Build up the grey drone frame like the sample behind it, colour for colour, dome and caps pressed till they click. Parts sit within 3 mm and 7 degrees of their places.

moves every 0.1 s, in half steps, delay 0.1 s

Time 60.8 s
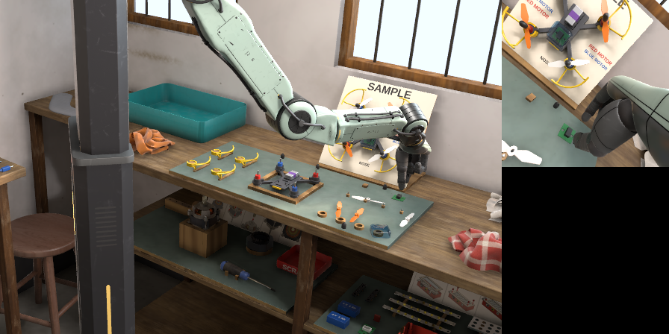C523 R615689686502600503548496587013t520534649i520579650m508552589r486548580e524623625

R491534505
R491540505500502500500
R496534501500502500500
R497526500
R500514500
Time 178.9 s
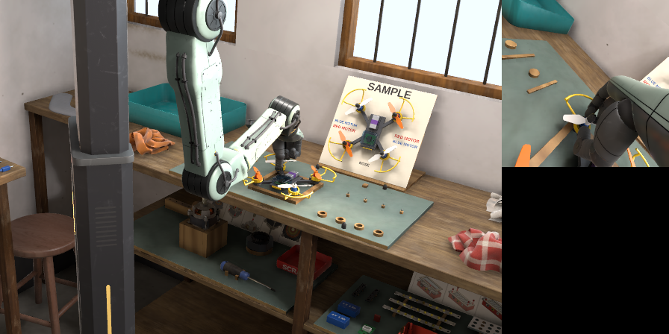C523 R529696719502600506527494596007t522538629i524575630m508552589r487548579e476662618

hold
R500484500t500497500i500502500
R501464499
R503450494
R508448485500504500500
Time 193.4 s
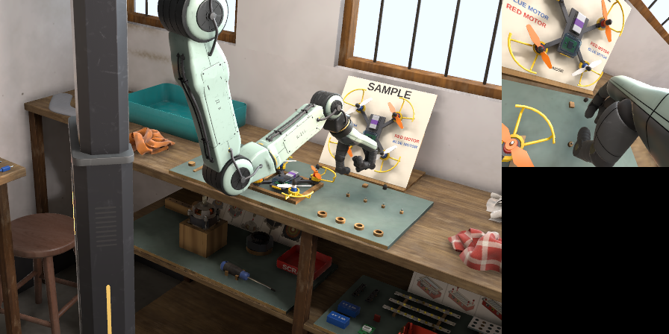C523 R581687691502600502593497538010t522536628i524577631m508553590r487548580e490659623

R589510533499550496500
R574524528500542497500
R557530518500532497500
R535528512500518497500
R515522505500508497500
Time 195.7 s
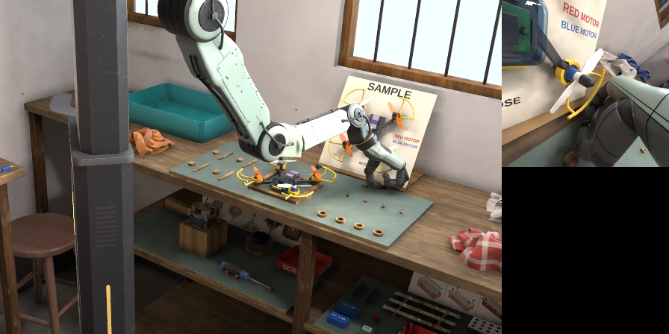C523 R606704702504600500600496491010t522536628i524577631m508553590r487548580e509646643

hold
Rt500503500i500496500
Rt500505500i500495500
hold
Ri501495500
Ri501495500
Ri501495500
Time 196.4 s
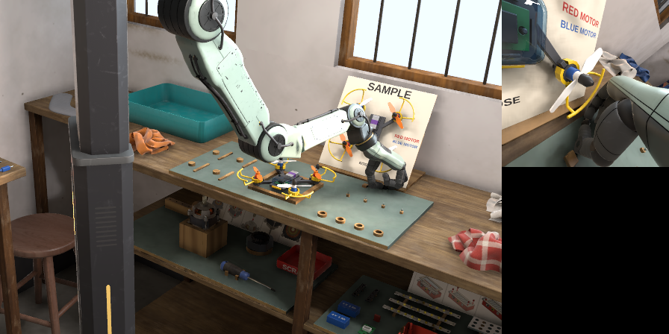C523 R606704701504600500600496491002t522541628i524572631m508553590r487548580e509646642

Rt500502500i500495500
Rt500500499i500499499
Rt501504498i501496498m500500497r500500497
Rt501507496i501494496m500499496r500500496
Ri501493497
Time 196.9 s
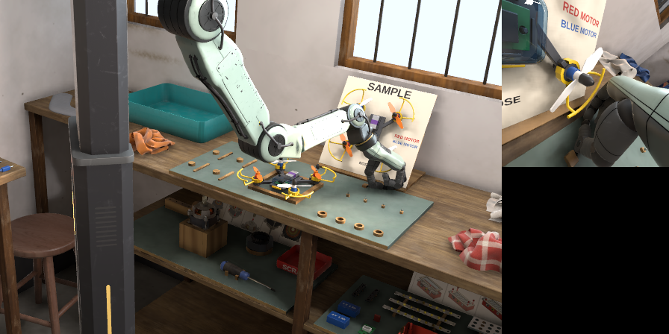C523 R606705701504600499600496491000t522541628i525569630m508553588r487549578e509646643

Rt501508497i501492497m500500496r500500497
Rm500500496r500500497
Rt501508497m500500496r500500497
Rm500500496r500501497
R494490500m500500496r500501497
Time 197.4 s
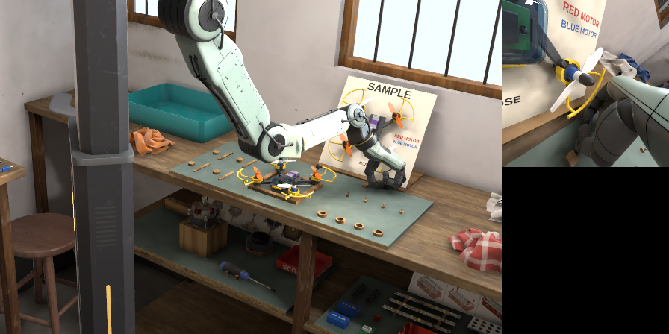C523 R606704701504600499600496491000t522542628i525568630m508552582r487549573e509646643

R484470501500502500500
R463448501500506500500m500500497r500501497
R435432500500510500500
R409430498499514499500m500501498r500501498
R393440498497516500500
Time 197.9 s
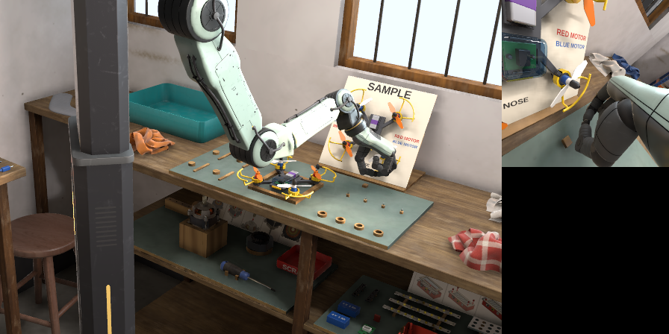C523 R595692701505600500599495485000t522542628i525568630m508552577r487550569e504649641

R383458498499518501500m500502498r500501499
R380480498499518501500
R384498497499518501500
R395510498499516501500
R417516497497512503500
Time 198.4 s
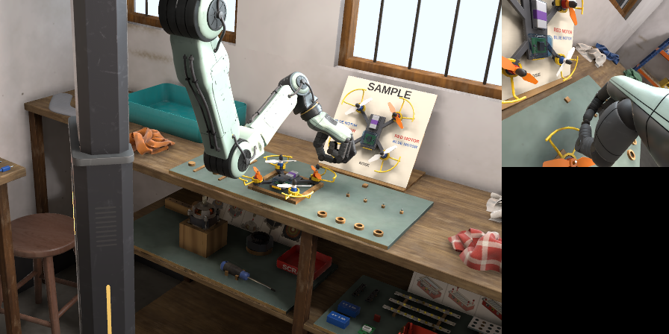C523 R563685701506600499595494469000t522542628i525568630m508554575r486551568e488656637

R450518499497508503500
R479516500
R493510501
hold
R500500500
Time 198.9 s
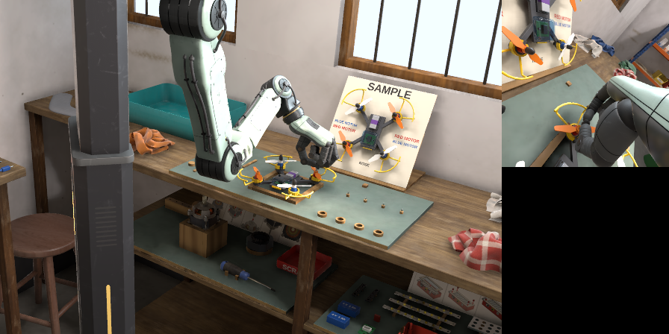C523 R554689700506600498593494465000t522542628i525568630m508554575r486551568e482657635

hold
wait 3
R500502500
R497506500
R497508500
R500508500
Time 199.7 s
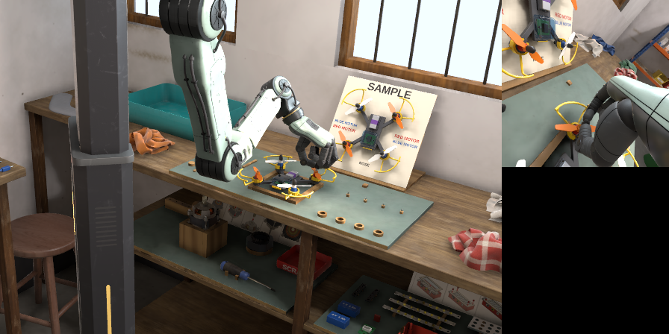C523 R553689700505600498593494465000t522542628i525568630m508554575r486551568e482657635

R500508500
R500510500
R500508500
hold
hold
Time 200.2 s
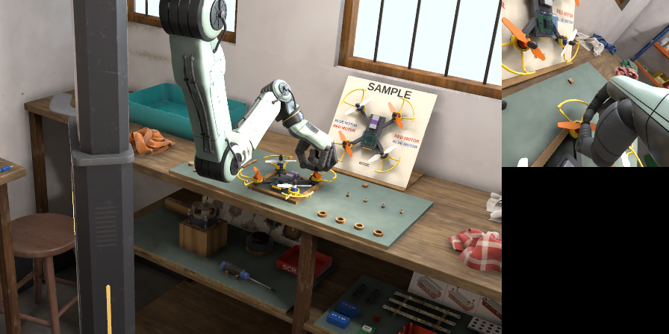C523 R553692700505600498593494465000t522542628i525568630m508554575r486551568e482658634

R500504500
R500510500t502511495i502490494
R499510499
R499510499t502512495i502489494
R500510500i502489495
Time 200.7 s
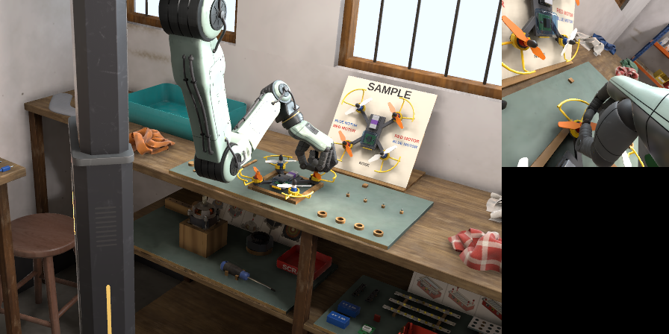C523 R553692700506600498593494465000t522543627i525568630m508554575r486551568e482658634

R500510500
R500510500
hold
R500502500
R500498500
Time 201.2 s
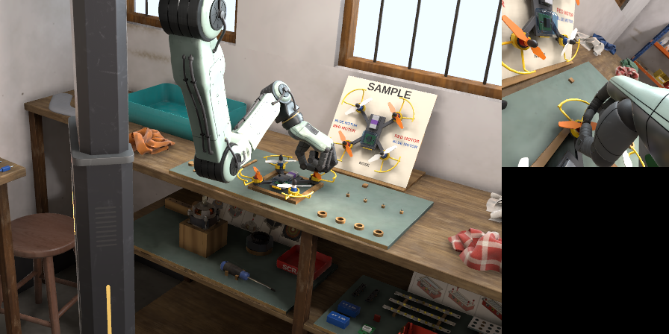C523 R553693700506600498593494465000t522543627i525568630m508554575r486551568e482658634

R500498500
hold
hold
hold
R500498500500496500500
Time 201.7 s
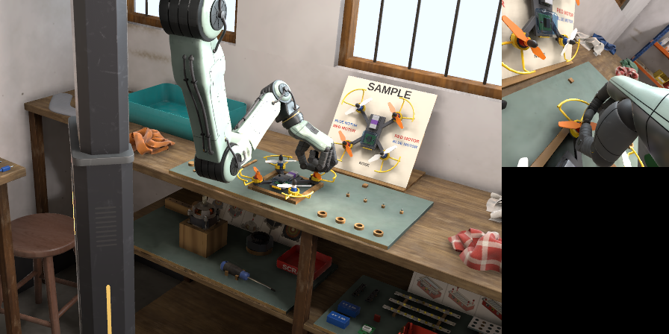C523 R553692700505600498593494465000t522543627i525568630m508554575r486551568e482658634

R500498500500490500500
hold
hold
Rt502510496i502489494
Rt501504499i501495498
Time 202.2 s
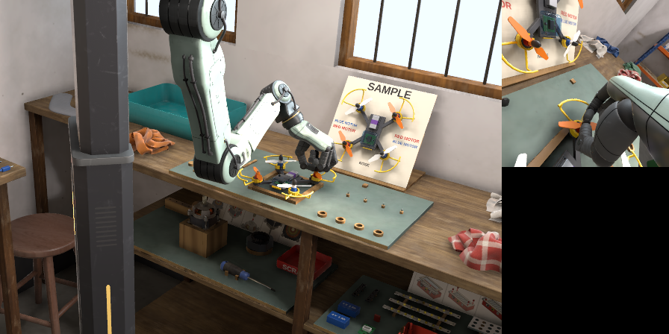C523 R553692700505600498595494469000t522543627i525568630m508554575r486551568e481658633

Rt500499500i500499500
Ri500501500
Rt500500499
Rt500500499i500501500
Rt501499499i500502499
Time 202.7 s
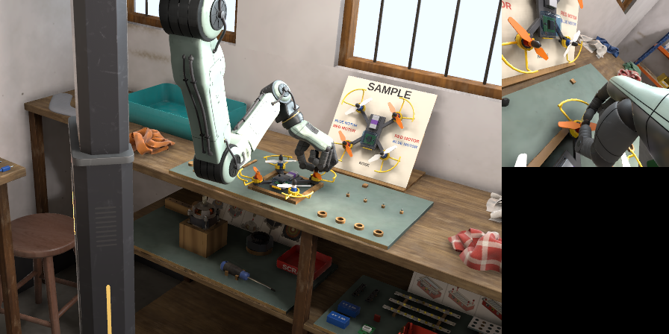C523 R553692700505600498595494469002t522541628i524569631m508554575r486551568e481658633

Rt500496500i499505500
Rt500496500
Rt500498500i499504500m500499503r500499502
Rt500500501m500499507r500499506
R500500500500492500500r500497508
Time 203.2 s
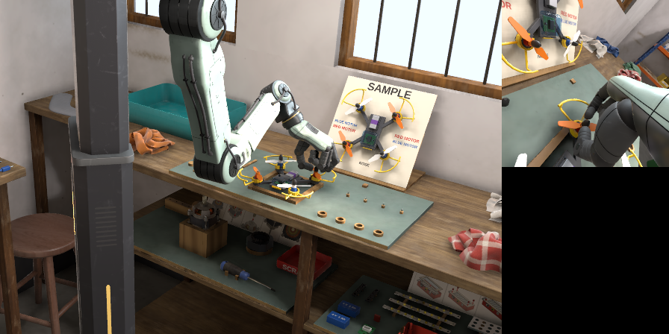C523 R553692700505600498595494469008t522537628i524575630m508554577r487551569e481658633

R500500500501484501500m500500507r500498508
R500502500503486503500m500500507r500499506
R500506500m500499506
R500508500500498500500m500499504r500500502
R499508501
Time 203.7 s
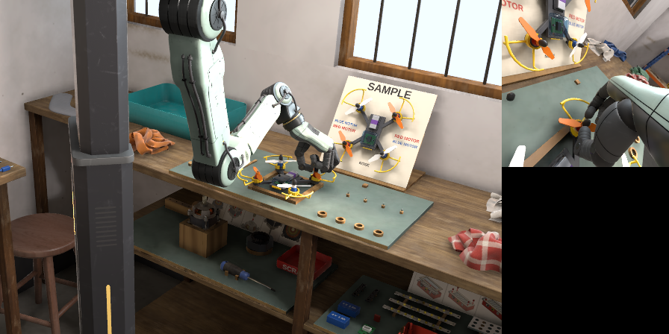C523 R553693700504600499597496478007t522538629i524575630m508552588r487549579e481659630

R499508501m500500501
R500508500
R500508500
R500510500
R500510500
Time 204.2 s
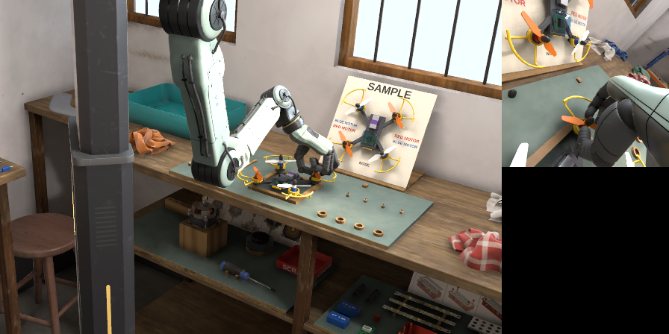C523 R553696701504600499597496478007t522538629i524575630m508552589r487548579e480659630

R500508500
R500506500
hold
Rt501499500
Rt501501499i500498499
Rt501504499i501496499m500500497r500500497
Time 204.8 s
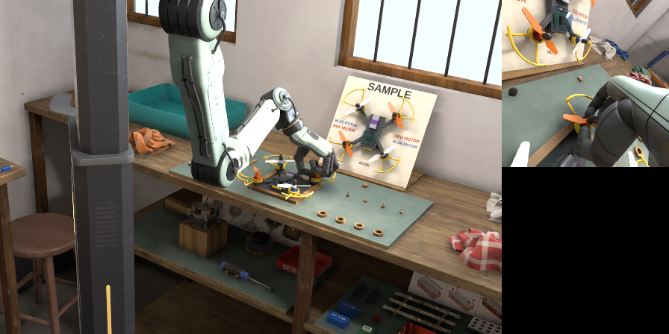C523 R553697701504600499597496478007t522538628i524575630m508552589r487548579e480659630

R499502499499504501500t501506498i501494498m500500496r500500496
R499500499500510500500
R500500500500512500500m500500496r500500497
R501500501500510500500t500498501i500502501m500500496r500500497
R501500501500506500500t500497502r500501497
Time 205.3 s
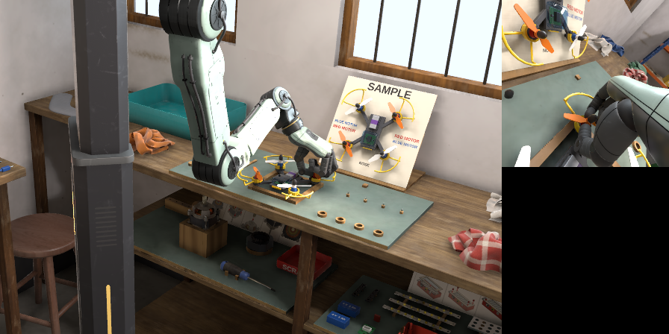C523 R553697701504600499595496470002t523541627i524572629m508552583r487549574e481659632

Rm500500501r500501500
Rt500499501m500500503r500500503
Rm500500504r500500504
Rm500500503
Rm500500503r500500502
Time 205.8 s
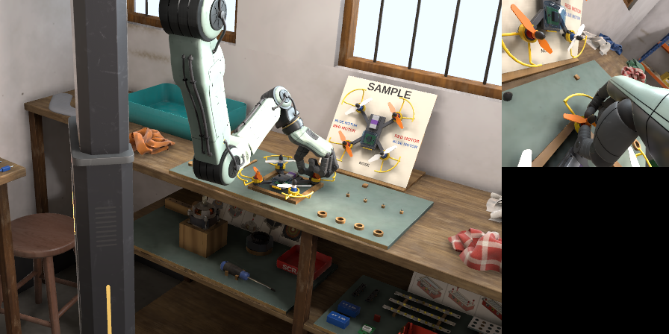C523 R553697701504600499595496469004t523539628i524574630m508552585r487549576e481658632

hold
R501502499500494500500
R501502499500490500500r500500501
R499502499500492500500i499501501
R500502500500494500500
hold
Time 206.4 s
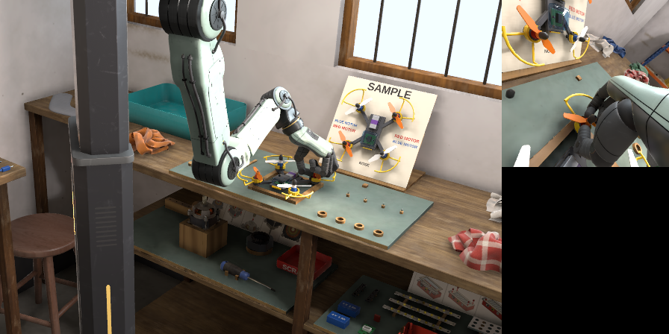C523 R553697701504600499597496474005t523539628i524574630m508552588r487549578e481659631

R500498500
R500494500
R500488500t500499500i500501500m500500502r500499502
R500480500
R500478500r500500501
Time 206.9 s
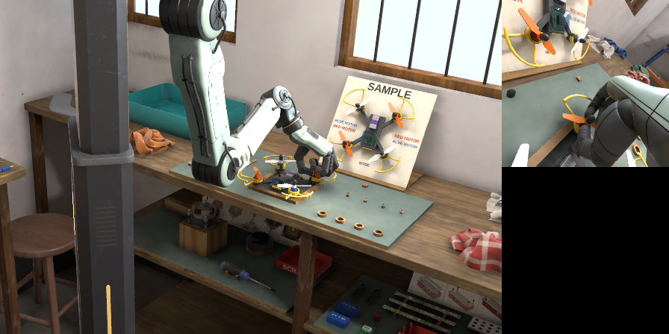C523 R553695701504600499597496476005t523539628i524574631m508552588r487549579e481659630

hold
hold
R500498500t500499500
R501492504500502500500t500497500i500502500
R502490514500504500500
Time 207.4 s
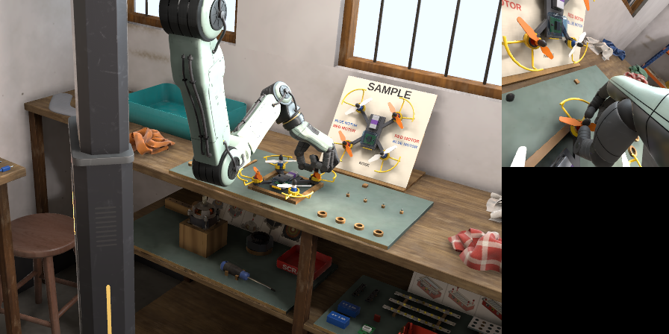C523 R553692701504600499597496475007t523538628i524575630m508552589r487549580e481659632

R505492541500512500500
R508494566500522500500
R510498577500526500500
R512500578500524500500
R511500574500524500500
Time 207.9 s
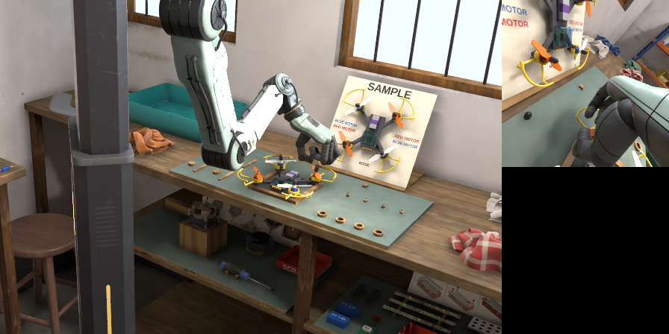C523 R555691713504600499592496462010t523536628i524577631m508552589r487549580e486652646

R508502566500520500500
R507508558500518500500
R508512547501516501500
R506514530501510501500
R502512514
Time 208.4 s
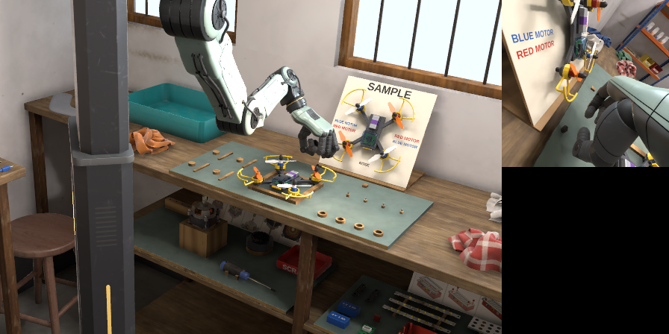C523 R557693731503600497583496444010t523535628i524577631m508552589r487549580e494637667

R498506504
hold
R500500500
hold
hold
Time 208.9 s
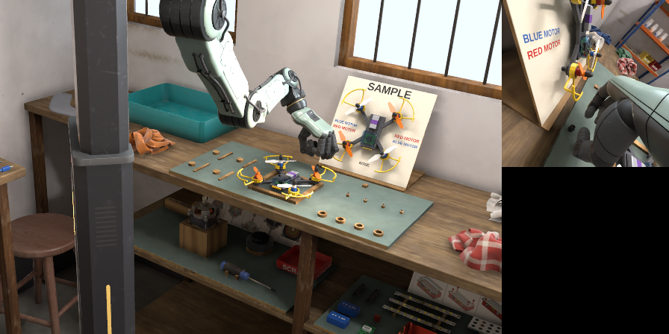C523 R557694733503600497582496443010t523535628i524577631m508552589r487549580e494635669

hold
hold
R503518503
R507536507
R507540507
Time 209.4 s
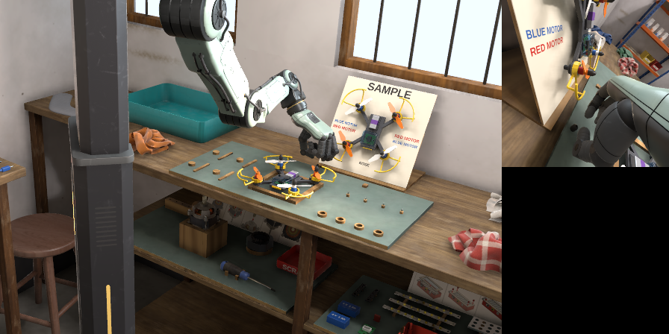C523 R558697733503600497582496443010t523535628i524577631m508552589r487549580e495634670

R504536504501502499500
R501526501
R500514500
hold
hold
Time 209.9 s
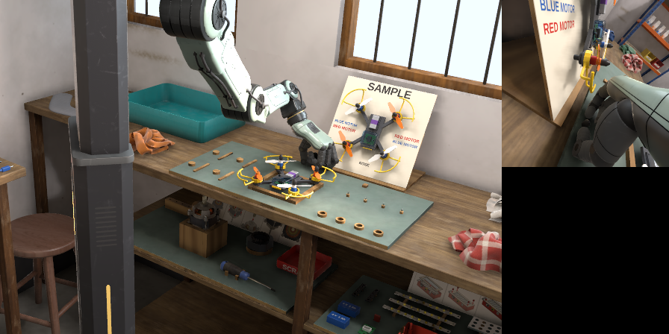C523 R559704734503600498582496442010t523535628i524577630m508552589r487549580e496631672

Rt500501500i500498500
Rt499504500i500495500
hold
Rt500504500i501495500
Ri500495500
hold
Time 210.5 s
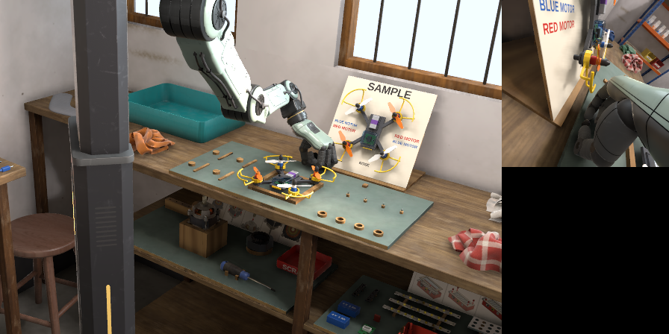C523 R559704734503600498582496442003t522539628i524571630m508552589r487549580e496632672

Rt500502500i500495500
Rt500499500i500499500
Rt501503498i501496498m500500498r500500498
Rt501506497i501494496m500499496r500500496
R499498499500498500500t501508496i501493496
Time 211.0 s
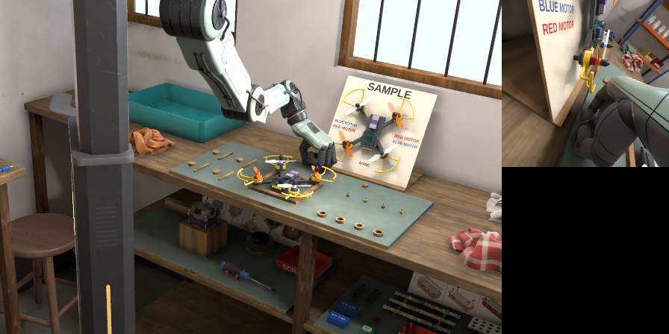C523 R559704734503600498582496442001t522540628i525568630m508552588r487549579e496632672

R493480493500494500500t500507497m500500496r500500496
R485464487500488500500t500504499i500496499m500500496r500500497
R477460480500482500500i501497499m500500496r500500497
R473464476499480499500t501504499i501496499m500500496r500501497
R472466475499478499500t501505498i501495497m500500496r500501497
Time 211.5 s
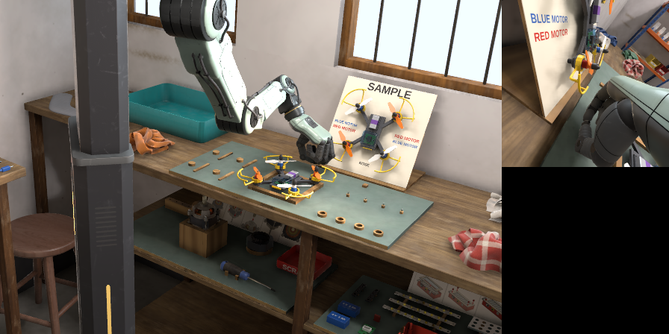C523 R555697731504600499587496452000t522541628i525568630m508552582r487549573e490642662

R473468476500478500500t502506498i501494497m500500496r500501497
R470468473499476501500t502507497i501493496m500501497r500501497
R462470467497470500500t501508497m500501498
R455472462499466499500t501508497m500501498r500501498
R451472458500464500500i501492497m500501498r500501499
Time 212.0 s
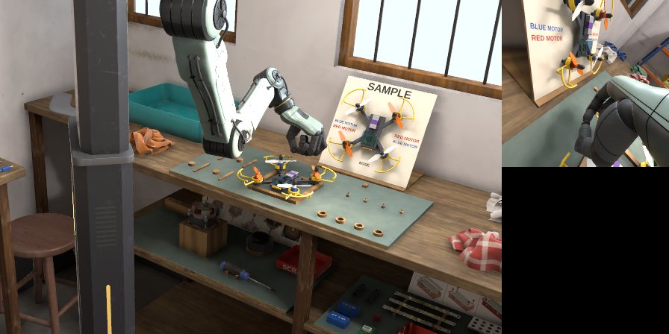C523 R547689724504600499596495472000t522541628i525567630m508553577r487550569e484651651

R447478454500460500500m500501499
R439490447500452500500
R431500441499446499500
R425502435499442499500
R424500434500440500500
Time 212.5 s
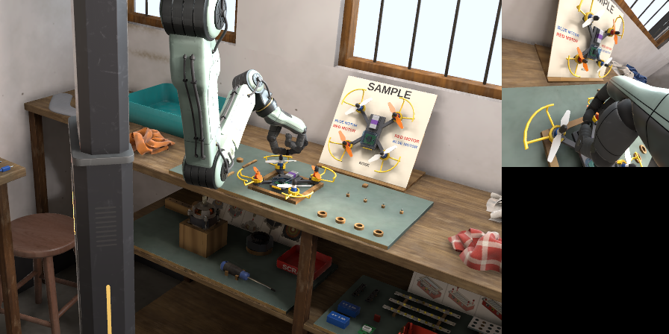C523 R531685711506600501599494514000t522541628i525567631m508554576r487551568e473661626

R427504437501442501500
R432512443501446501500
R450518456500460500500
R472520475499478501500
R488516489500490503500
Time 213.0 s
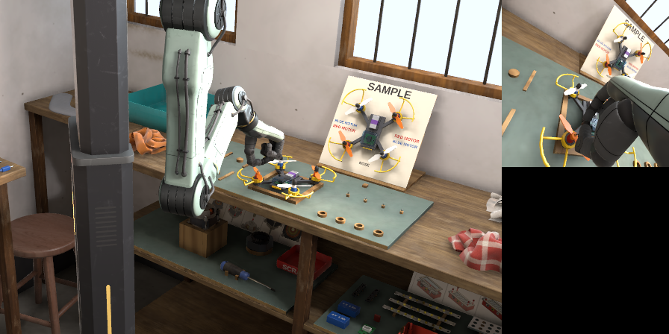C523 R513687695506600504580493560000t522541628i525567631m508554576r487551568e463663595

hold
R500502500
hold
hold
hold
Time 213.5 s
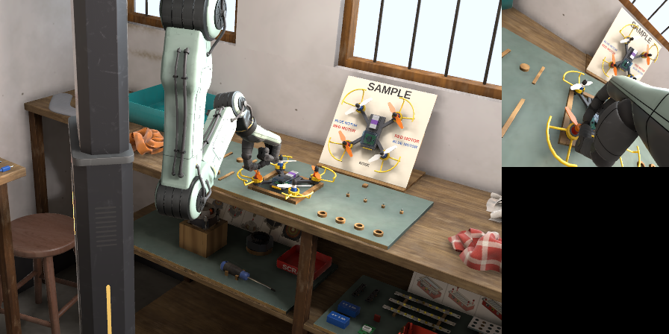C523 R511689694505600504577494563000t522541628i525567631m508554576r487551568e462663592

hold
R501502501
R503504503
R503508503
R503508503
R501508501
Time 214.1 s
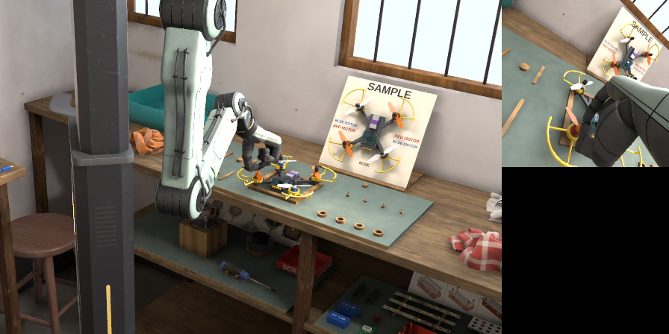C523 R512690694504600504577494563000t522541628i525567631m508554576r487551568e462663592

R500508500
R499510499
R499510499
R500500500
hold
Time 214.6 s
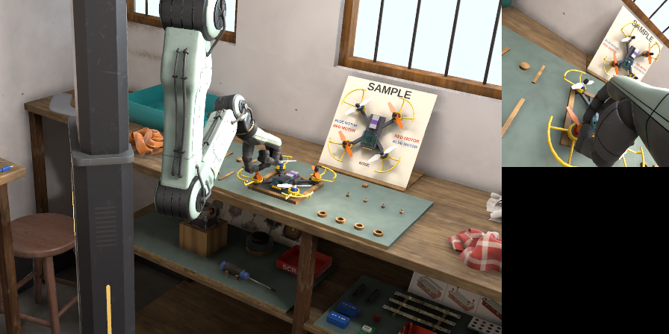C523 R512691694505600504577494563000t522542627i525567630m508554576r487551568e462663592

hold
hold
hold
hold
R500502500
R501504501
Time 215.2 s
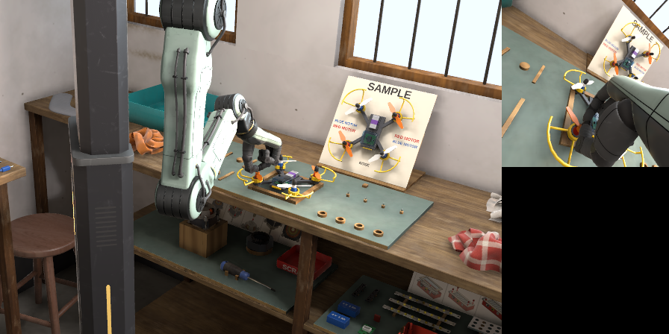C523 R512690694504600504577494563000t522542628i525567631m508554576r487551568e462663592

R499504501
R494504500
R494504497
R497504494t503508498i502492496
R499504493
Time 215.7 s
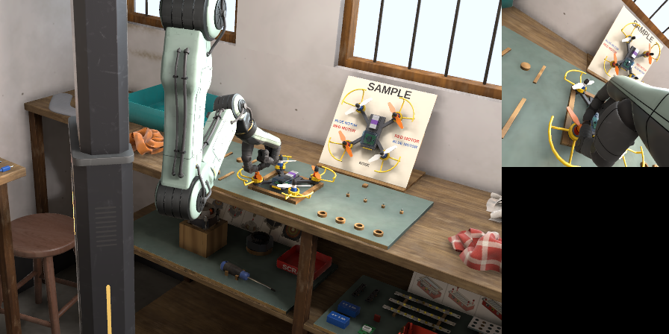C523 R511691694505600504577494563000t522542627i525567631m508554576r487551568e462663592

R503504494
R506504497
R506504500
R504504504
R500504506
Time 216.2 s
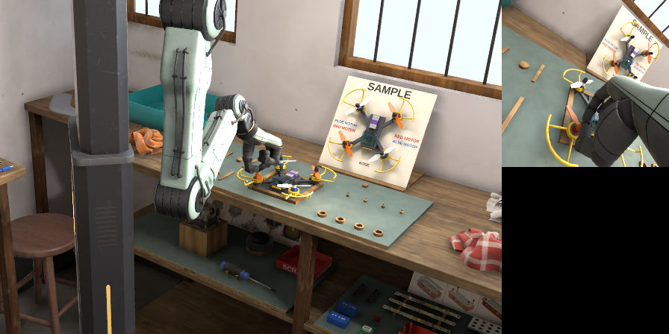C523 R512690694504600504577494563000t523542628i526567631m508554576r487551568e462663591

R497504503
R496504498
hold
hold
hold
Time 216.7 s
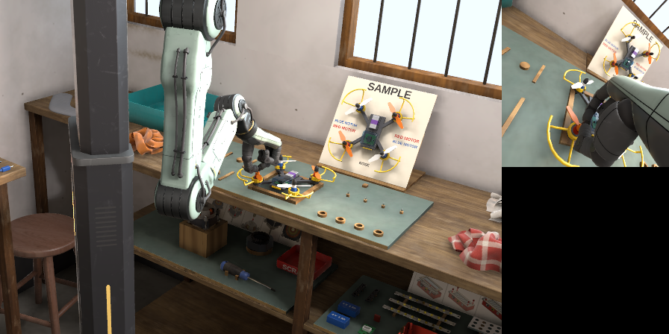C523 R511690694505600504577494563000t523542628i526567631m508554576r487551568e462663592

R500506500
R501508501
hold
hold
R500504500497500500500
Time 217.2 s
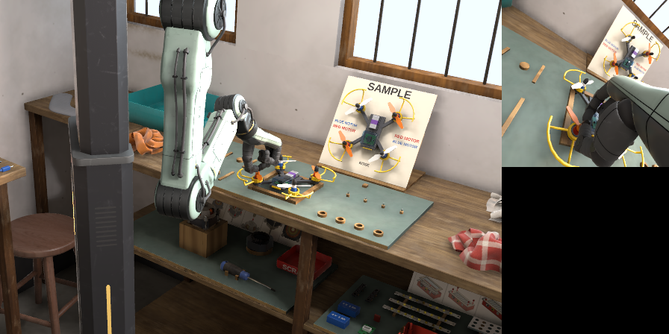C523 R512691694505600504577494563000t523542628i526567630m508554576r487551568e462663592

R500500500
R500496500
R500494500
R500494500t502505498i500494496r500501499
Rt502503499i500496498
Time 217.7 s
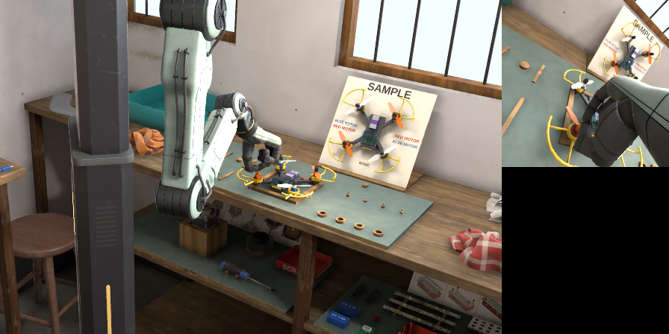C523 R512690694504600503577495563000t523542628i526567631m508554576r487551568e463663593

Rt501503499r499500500
Rr500499501
Rm500500501
hold
R500502500503500500500
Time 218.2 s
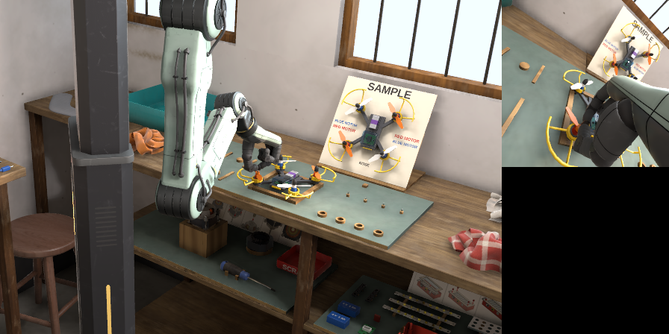C523 R512690694505600503577494563001t523541629i525567631m508554576r486551568e463663593

R501504501
R501506499500500500500
R500508500
R500510500
R499510499t501505498
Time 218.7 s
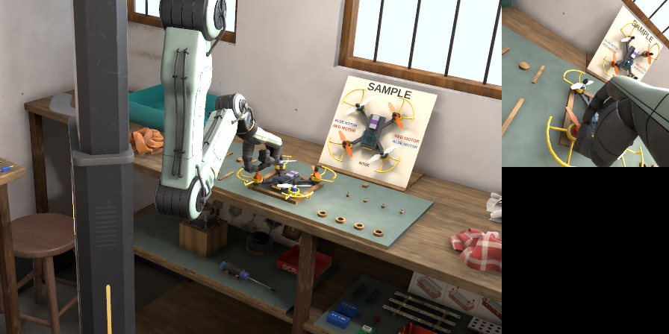C523 R512690694505600504577494563000t523541629i525567631m508554577r486551568e462663592

Ri501495497
R500500500t501506498i501493497m500500499
hold
Rr500501499
hold
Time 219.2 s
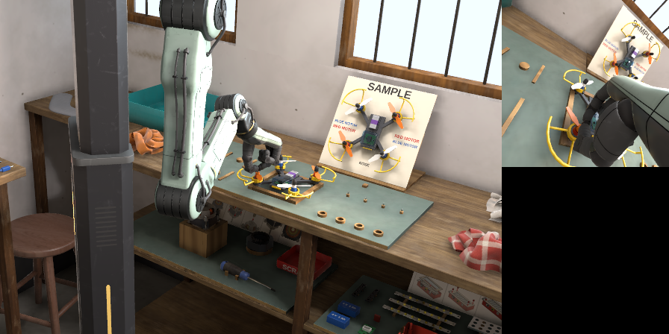C523 R512691694505600504577494563000t523541628i525567630m508554576r486551568e462663592

hold
hold
R501504501t500507497i501493496
R500506503t501508497i502492495
R496504501
R493504501i501492496
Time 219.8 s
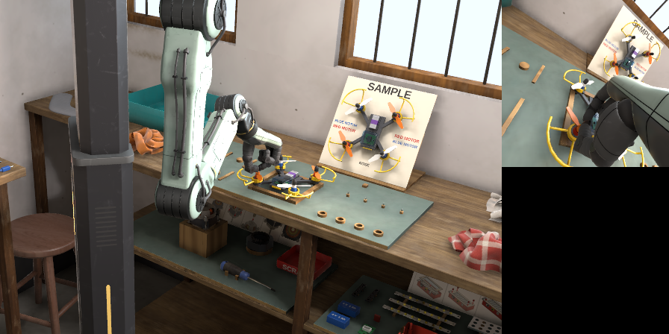C523 R512691695505600504577494563000t523542628i525567630m508554576r486552567e462663592

R493504495
R495504491
R500504492
R505504493
R507504496
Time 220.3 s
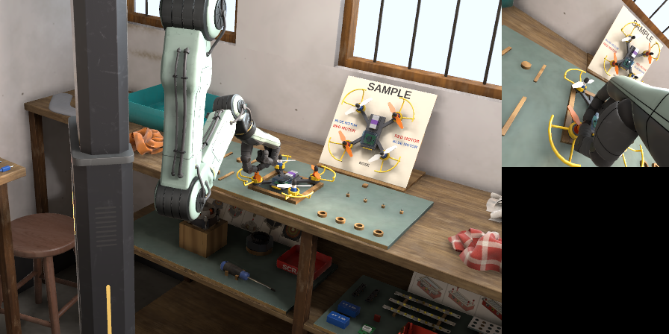C523 R511691693504600504577494563000t523542628i525567630m508554576r486552567e462663591

R510500502t500505498i501494497
R507500507t500503499i501497498
R501500510i501496498
R497500503
R494500497i500496498r500499501
